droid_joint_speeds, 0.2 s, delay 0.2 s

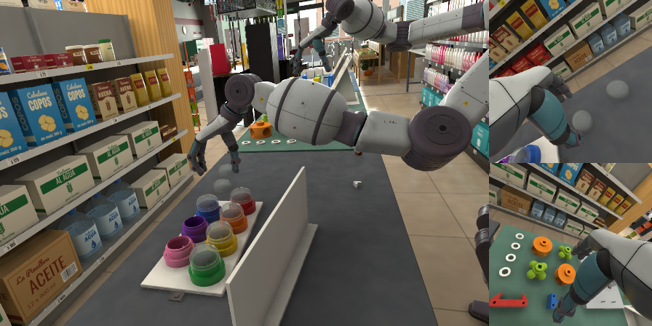R joints 104 22 -67 102 47 -98 67, 764 58 272, 0 0 -100, 100 0 0, 119, tips 21 -14 152, 30 130 154, 6 130 155. L joints 55 49 -1 77 38 -74 10, 783 686 71, 0 0 -100, -94 -34 0, 82, tips 21 -7 153, 30 -109 155, 5 -109 155. Torso joints 466. Base. Camera 179 1320 402, 58 -73 -35, -80 -58 -12

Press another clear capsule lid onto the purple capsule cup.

[0.00, 0.00, 0.00, 0.00, 0.00, 0.00, 0.00, 0.00, 0.000, 0.000, 0.000, 0.000, 0.000, 0.000, 0.000, 0.000, 0.000, 0.00, 0.00, 0.00, -0.01, 0.00, 0.01, 0.00, 0.31, 0.000, 0.000, 0.000, 0.000, 0.000, 0.000, 0.000, 0.000, 0.000, 0.000, 0.000, 0.000, 0.00]
